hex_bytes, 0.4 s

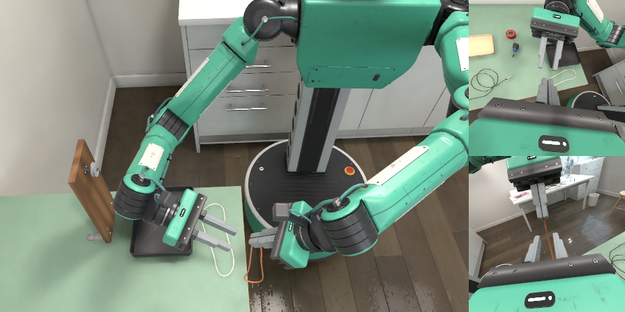R -15 750 349, 90 31 -30, -31 1 -95, 26. L 43 722 332, -67 71 21, 30 0 95, 1. Camera 1021, 0 80 60, 100 0 0

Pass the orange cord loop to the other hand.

8337D89DC80C8047F2C37801800801800800800F7C
